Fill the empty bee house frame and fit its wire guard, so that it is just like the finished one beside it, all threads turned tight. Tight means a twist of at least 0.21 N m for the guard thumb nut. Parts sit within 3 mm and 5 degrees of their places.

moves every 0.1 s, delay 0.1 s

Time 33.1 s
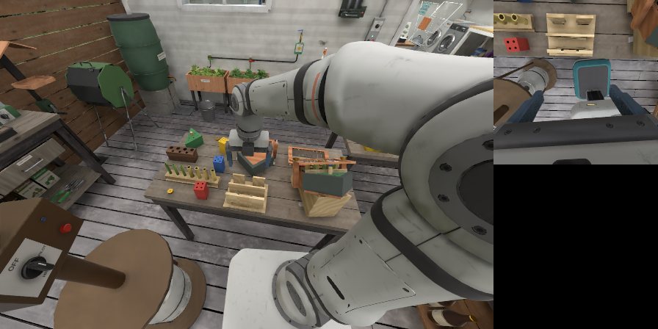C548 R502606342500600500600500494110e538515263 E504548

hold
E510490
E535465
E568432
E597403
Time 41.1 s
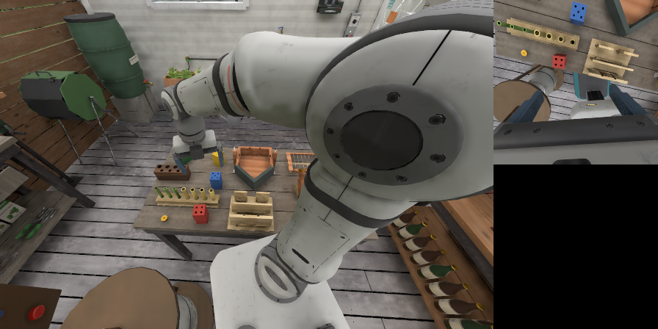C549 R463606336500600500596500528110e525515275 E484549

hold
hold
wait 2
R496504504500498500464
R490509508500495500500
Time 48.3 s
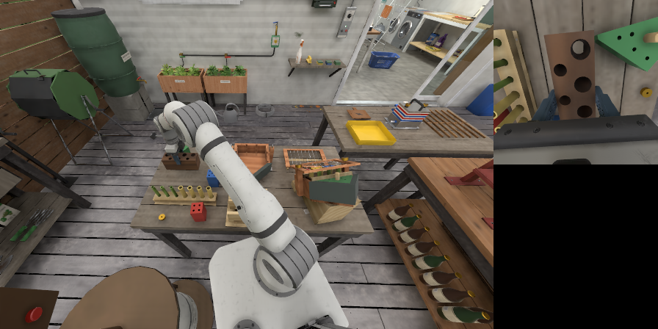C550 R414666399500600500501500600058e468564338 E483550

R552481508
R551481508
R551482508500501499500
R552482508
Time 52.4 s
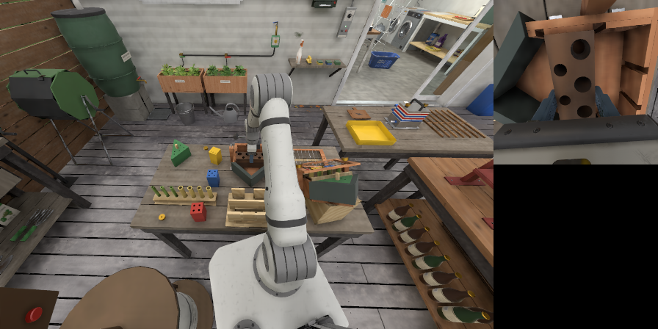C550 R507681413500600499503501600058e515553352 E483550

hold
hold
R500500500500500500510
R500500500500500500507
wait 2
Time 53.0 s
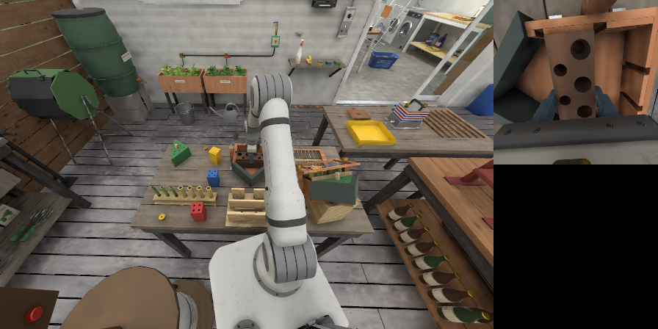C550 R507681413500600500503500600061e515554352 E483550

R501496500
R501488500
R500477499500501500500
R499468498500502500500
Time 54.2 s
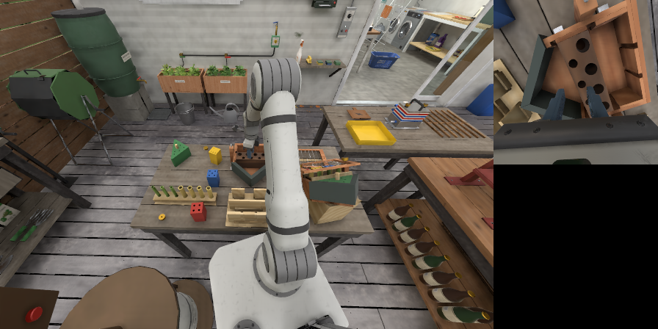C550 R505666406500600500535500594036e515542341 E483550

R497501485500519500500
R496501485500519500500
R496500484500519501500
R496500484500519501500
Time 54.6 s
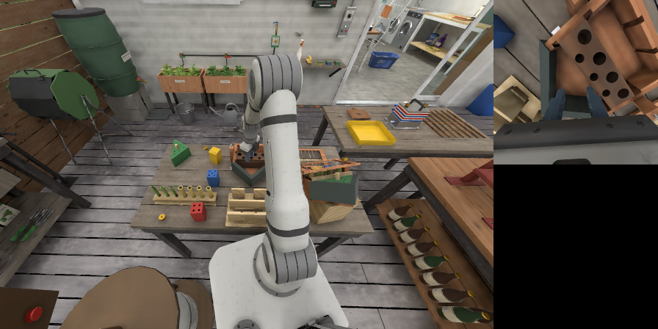C550 R504667399500600500560500580036e514539338 E483550

R497501484500519500500
R496500485500519500500
R496500484500519500500
R497501484500519500500
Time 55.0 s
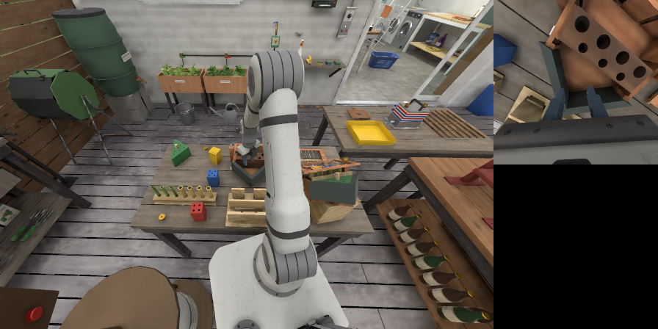C550 R502667393500600500580500560036e514537335 E483550

R497501485500519500500
R496501485499519500500
R496500485499519500500
R496500484500519500500
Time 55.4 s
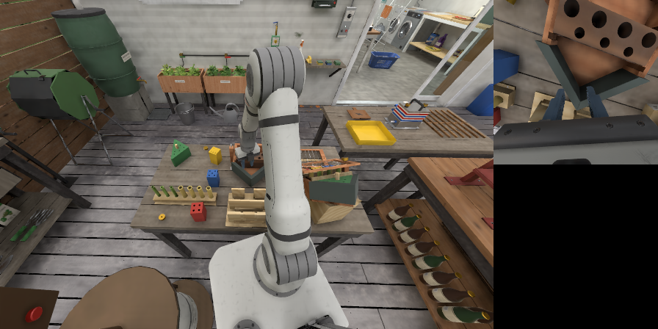C550 R500667386500600500594500535036e513534332 E483550

R497500484500519500500
R497501484500519500500
R496501485500520500500
R496500485500520500500
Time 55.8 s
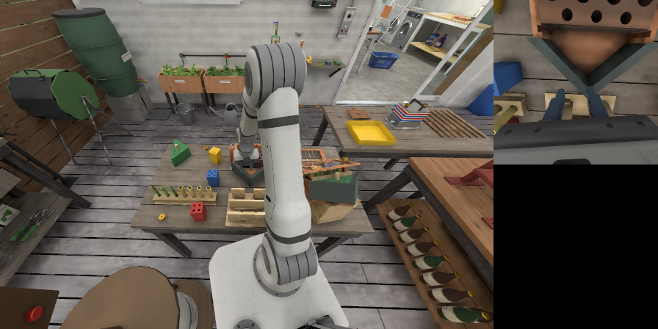C550 R499668379500600500600500508036e512532329 E483550

R496500484500519500500
R497501484500519500500
R496501485500519500500
R496501485499519501500
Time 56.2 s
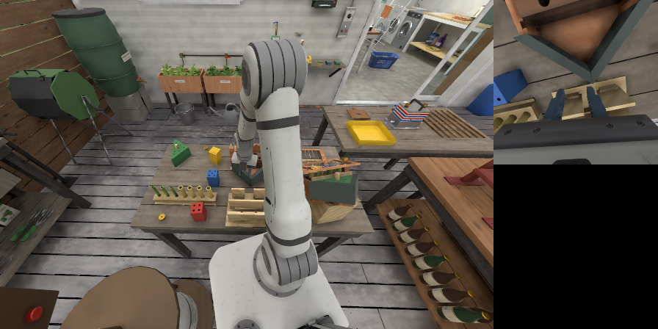C550 R497668373500600501598500479036e511531325 E483550

R496500484499519501500
R497500484500519500500
R497501484500519500500
R496501485500519500500
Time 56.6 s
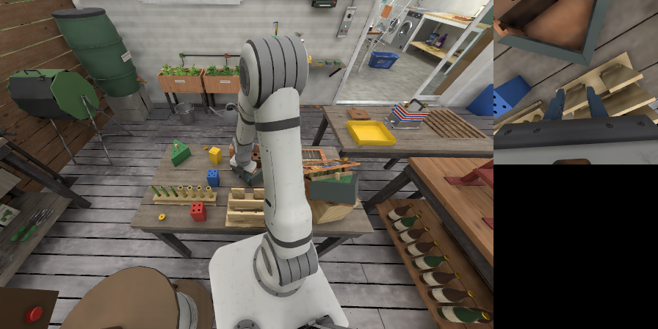C550 R496668366500600500588500452036e510529322 E483550

R496501485500519500500
R496500484500519500500
R497500484500519500500
R497500485500519500500
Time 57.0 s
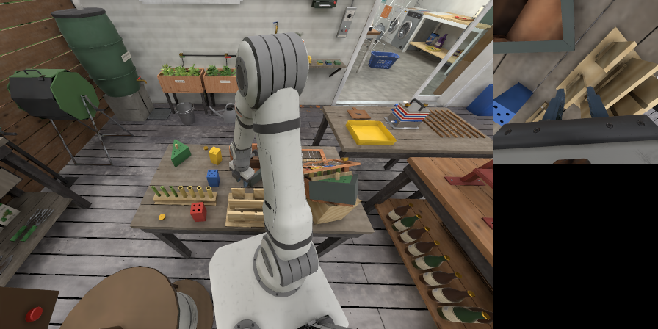C550 R494669360500600500571500430036e509528319 E483550

R496501485499519500500
R496501485499519500500
R497501484500520500500
R496501484500520500500
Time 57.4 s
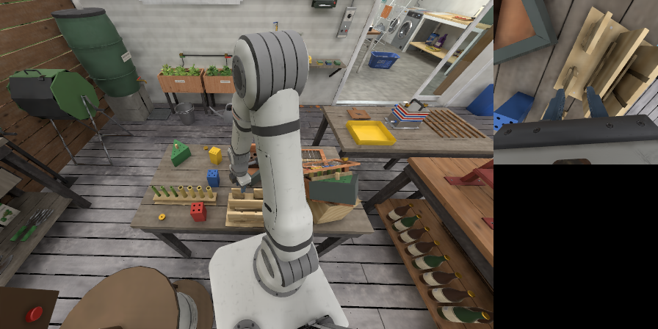C550 R493669353500600500548500413036e508526317 E483550

R496500484500519500500
R496500485500519500500
R497501485500518500500
R497501485500518500500
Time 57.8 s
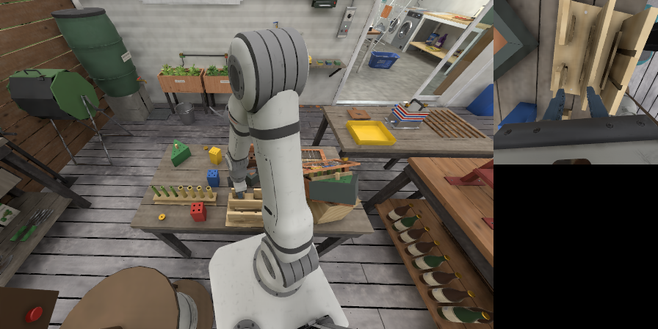C550 R491669347500600500521500402036e506525314 E483550

R497500488500515500500
R498500492500510501500
R499500495500506501500
hold
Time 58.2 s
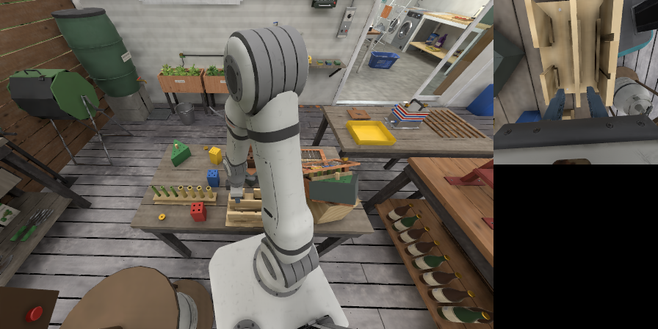C550 R490670341500600500499500400036e506524311 E483550

hold
hold
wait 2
R500501500
hold
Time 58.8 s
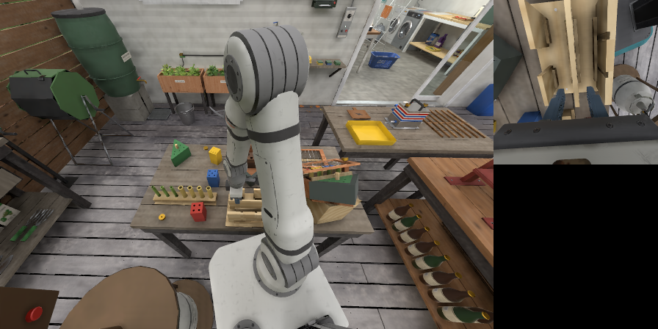C550 R490670341500600500498500400036e506524311 E483550

hold
hold
B496500500
B486500500
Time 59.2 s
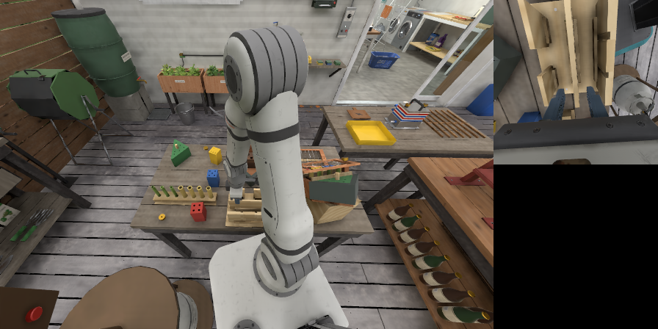C550 R490670341500600500498500400036e505525312 E483550

B474500500
R501498498500500500500 B467500500
B467500500
B474500499
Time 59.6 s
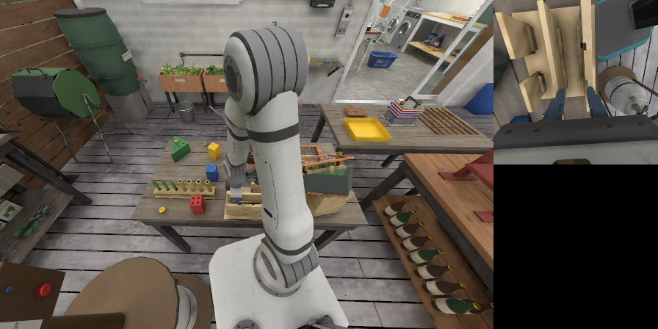C550 R490670341500600500498500400036e505525314 E483550

B486500499
hold
R499501502
hold
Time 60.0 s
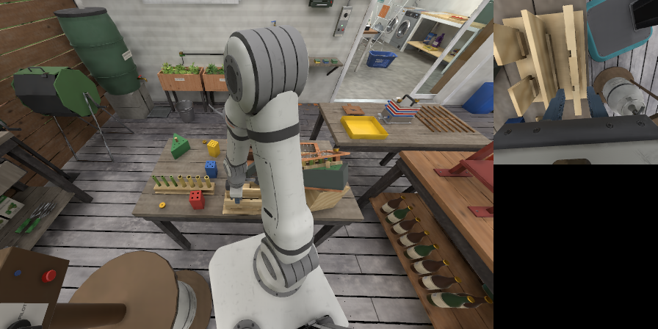C550 R490670341500600500498500400036e506524311 E483550

hold
hold
hold
R500506500 B500500500
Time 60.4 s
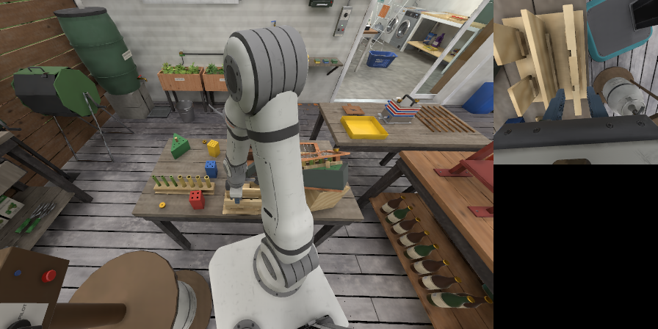C550 R490670341500600500498500400036e506525312 E483550

R500513500
R500516501
R500515501
R500509500
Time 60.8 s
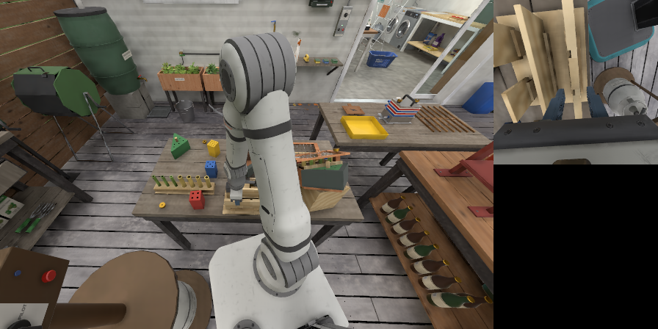C550 R490675341500600500498500400036e503527316 E483550

hold
hold
R500499499500500500464
hold
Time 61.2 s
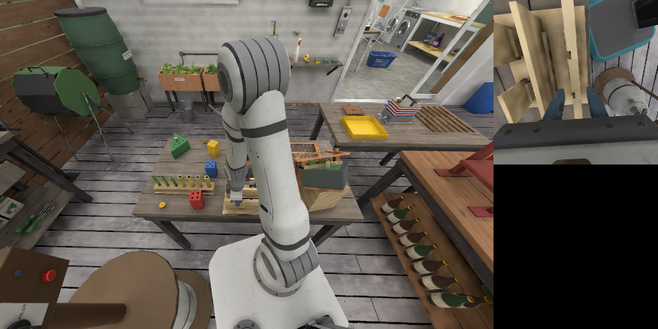C550 R490676342500600500498500400036e502529319 E483550

hold
R500500500
hold
hold
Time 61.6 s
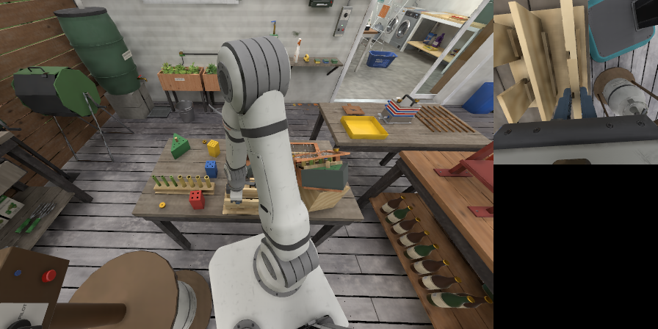C550 R490676341500600500498500400014e502529318 E483550

hold
hold
R500492500
R500482501
R501467503
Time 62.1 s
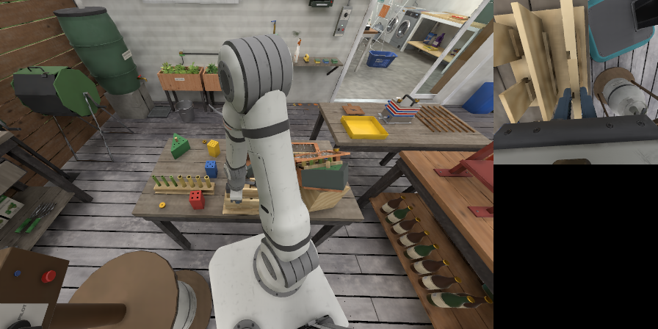C550 R490674341500600500498500400014e503528317 E483550

R501456507
R501452518
R501456530
R502466543
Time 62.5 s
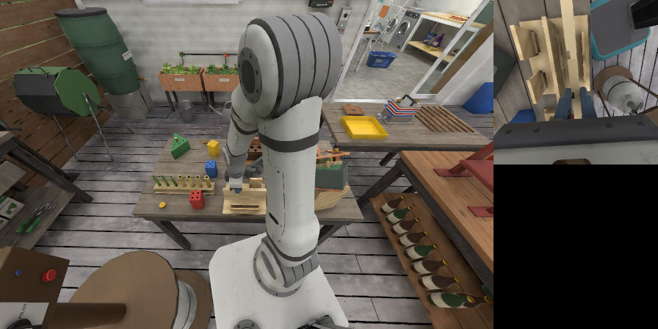C550 R490656347500600500498500400014e511520303 E483550

R502476551
R503485554
R503490556
R503492556
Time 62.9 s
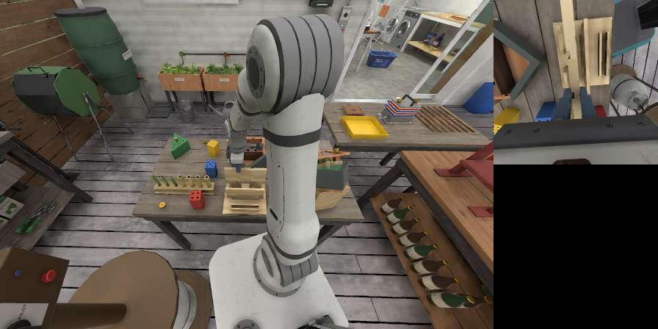C550 R491647368500600499498499400014e513521306 E483550

R503492556
R503492556
R503492556
R503492556
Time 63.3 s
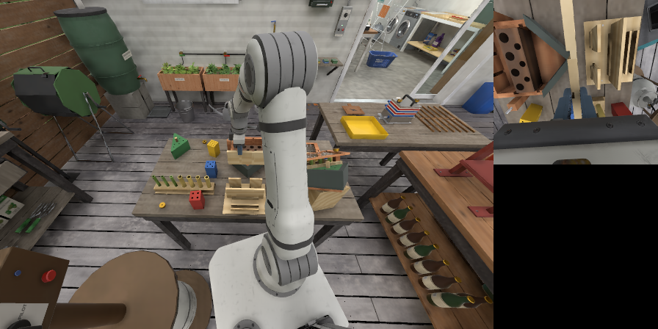C550 R492644392500600499498499400014e512527320 E483550

R502492556
R502492556
R503492556
R503493555
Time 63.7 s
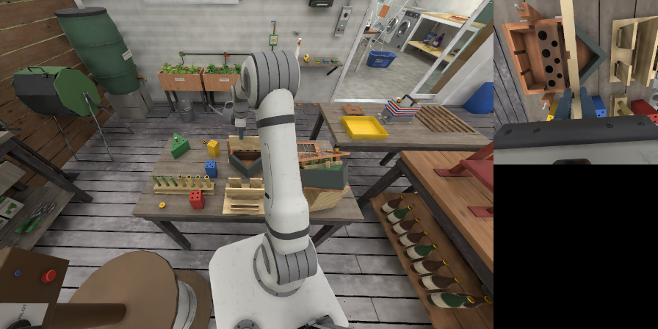C550 R493640416500600499498499400014e511537335 E483550

R503495552
R502505543
R501517531
R501526517
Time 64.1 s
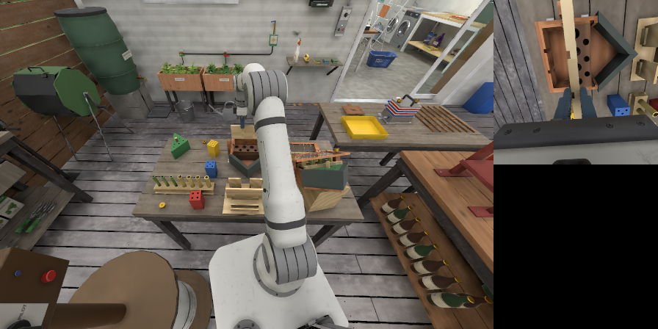C550 R494641436500600499498499400014e511550349 E483550

R501529506
R500526500
R500520499
R500511499
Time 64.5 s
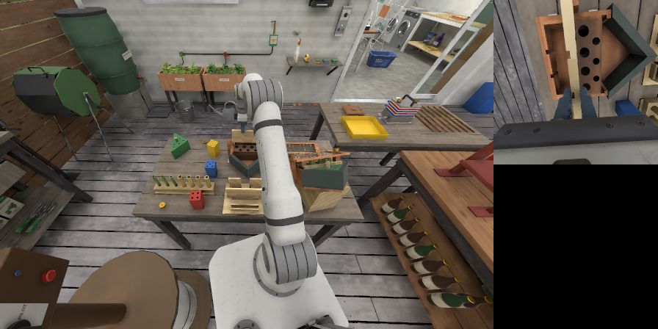C550 R494652439500600500498500400014e510558355 E483550

hold
hold
hold
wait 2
R500500500
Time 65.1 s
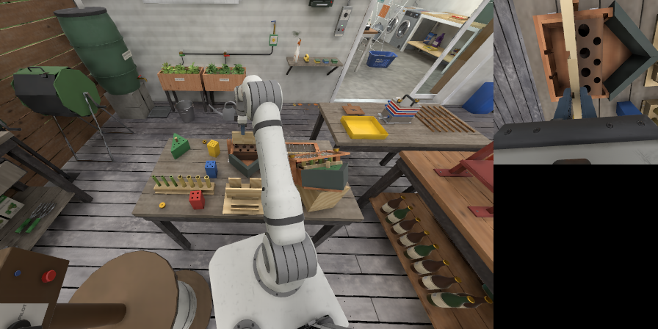C550 R494654439500600500498500400014e510559355 E483550

R500502500501500500500
R500506500
R500508500
R500509500
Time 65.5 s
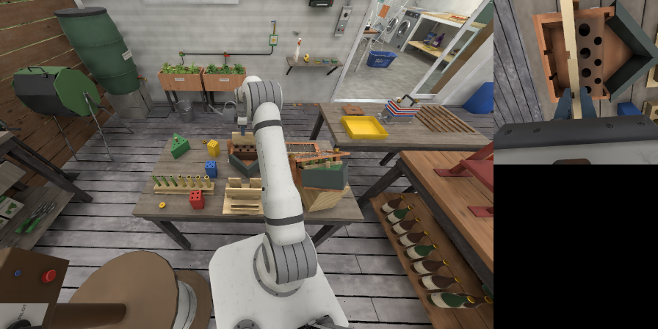C550 R494656439500600501498501400014e510559355 E483550

R500510500
R500517499
R500524500
R500529500
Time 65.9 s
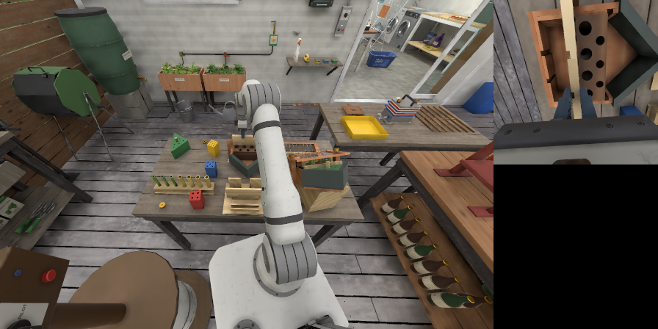C550 R494663439500600501498501400014e510561357 E483550

R500530500
R500525499
R500517500
R500508500
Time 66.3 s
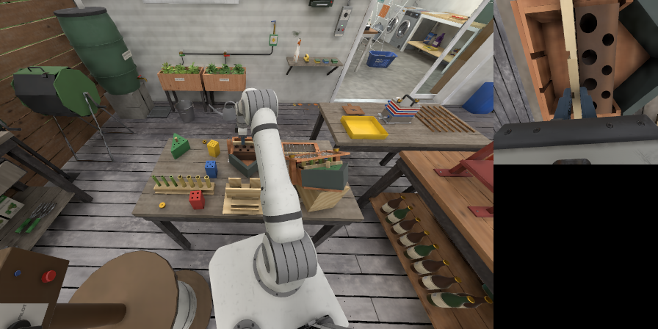C550 R494674439500600500498500400014e509567360 E483550

hold
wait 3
R500499499500500500510
R500499499500500500507
hold
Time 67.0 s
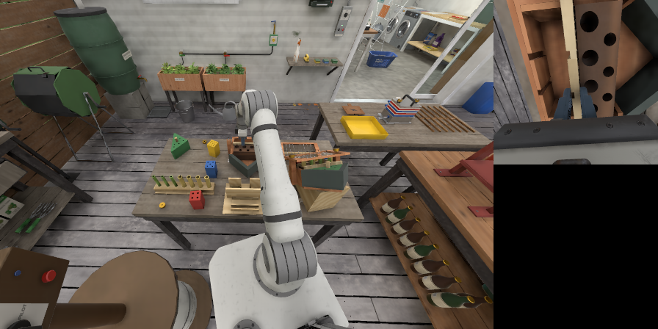C550 R494675439500600501498501400014e509568361 E483550

hold
hold
hold
R500496500
R500490500
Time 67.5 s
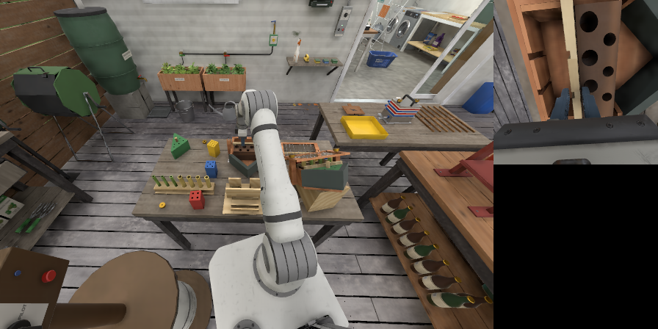C550 R494675439500600501498501400021e509568361 E483550

R500481497500500500512
R500474491
R499475479
R498485465
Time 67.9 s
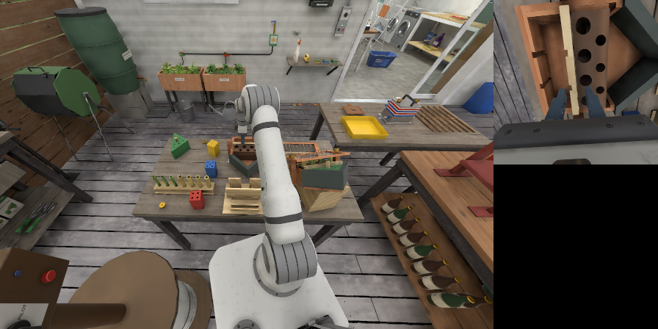C550 R494667436500600501498501400033e509563358 E483550

R498496455
R498501449
R498503448
R497503447
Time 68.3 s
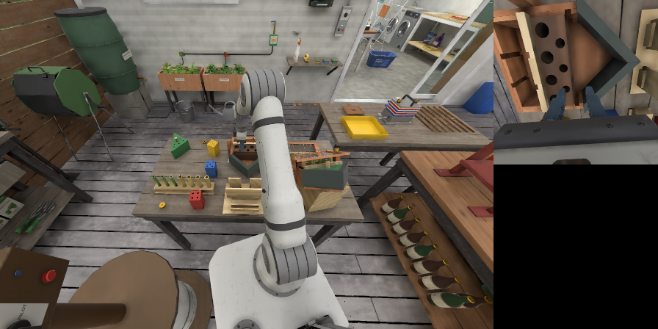C550 R493665417500600501498501400033e509549348 E483550

R497504447
R497504447
R498504448
R498503448
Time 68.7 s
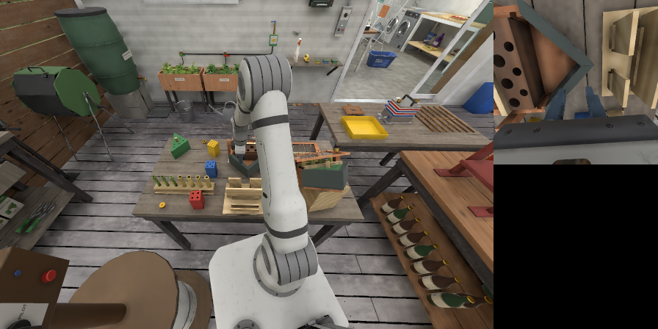C550 R492667395500600501498501400033e509539337 E483550

R498503447
R497504447499500500500
R497504449
R497503452
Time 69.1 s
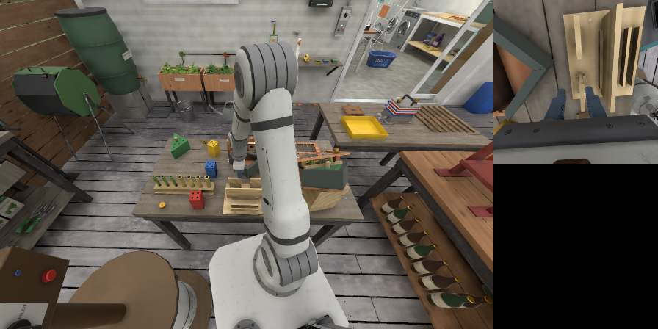C550 R491669372500600501498501400033e508532327 E483550

R498503461
R499502472
R500501485
R500500494
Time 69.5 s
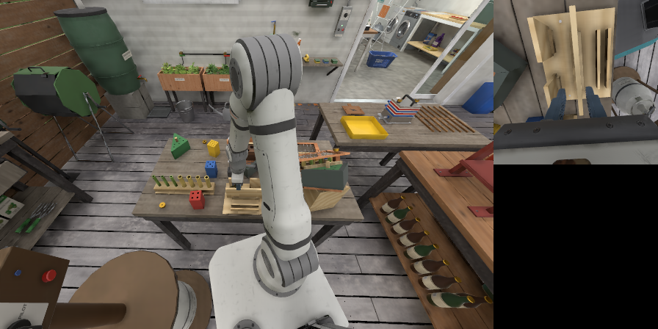C550 R490670357500600500498500400033e506528320 E483550

hold
hold
R500507500
R500513500
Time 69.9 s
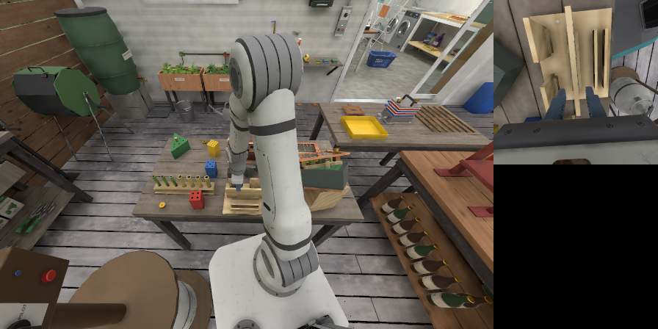C550 R490670357500600500498500400033e506528319 E483550

R500516500
R500514501
R500509500
hold
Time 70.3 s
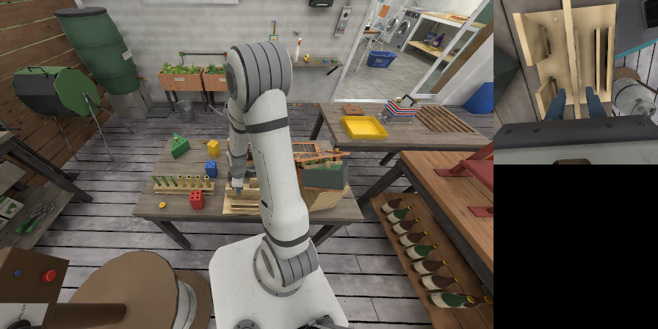C550 R490676357500600500498500400033e504531324 E483550

hold
R500499499500500500467
hold
R500500500
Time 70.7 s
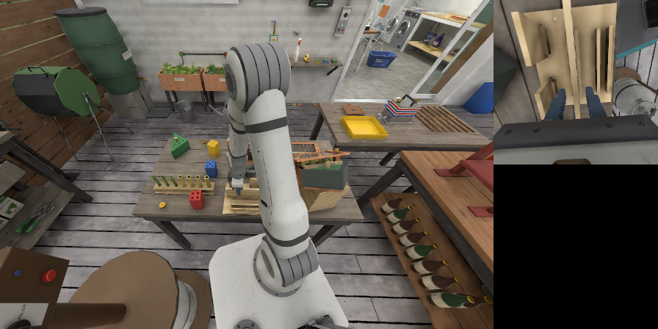C550 R490676357500600500498500400033e504532325 E483550

hold
hold
hold
hold
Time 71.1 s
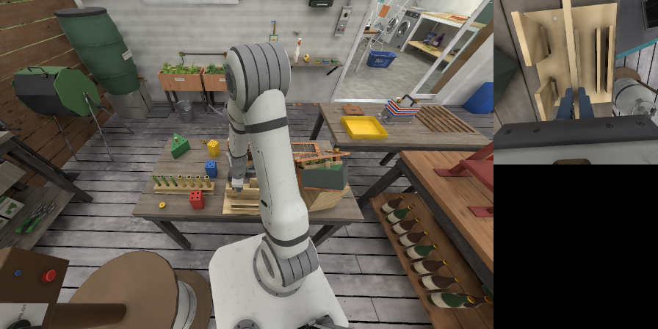C550 R490676357500600500498500400009e504532325 E483550

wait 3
R500492500
R500482500
R500468503
R501457507
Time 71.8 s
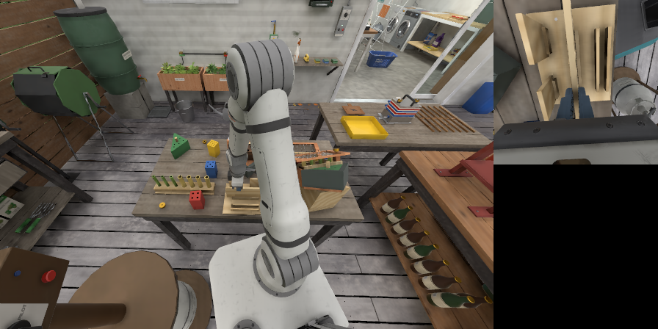C550 R490673357500600500498500400008e505530322 E483550

R502454519
R502458531
R502468543
R503478550
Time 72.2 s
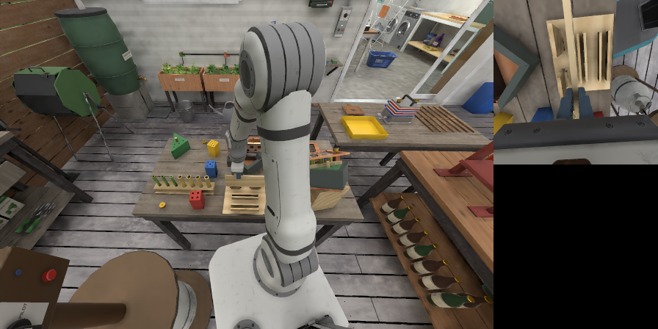C550 R491655365500600500498500400008e511523311 E483550

R503487553
R503493555
R504496556
R504497556
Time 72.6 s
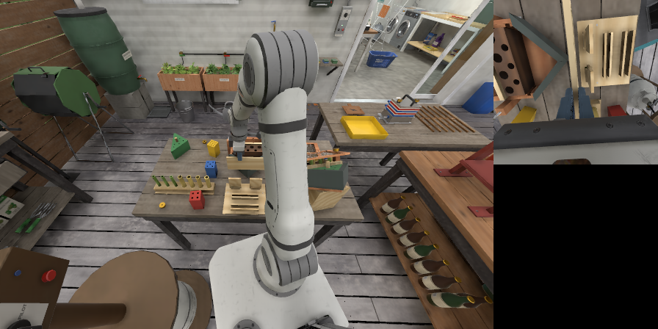C550 R492648386500600500498500400008e512528320 E483550

R504497555
R503498554
R503504547
R502512537
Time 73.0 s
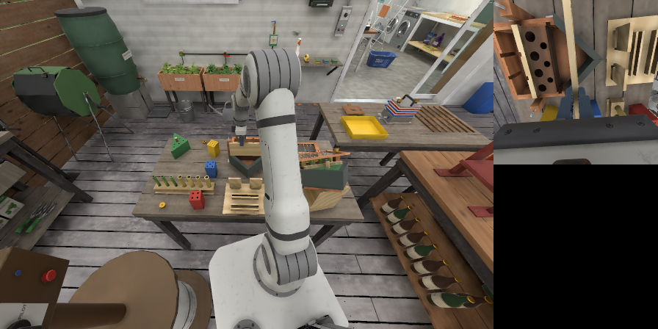C550 R494647410500600500498500400008e511537335 E483550

R501517521
R501517509
R501510502
hold
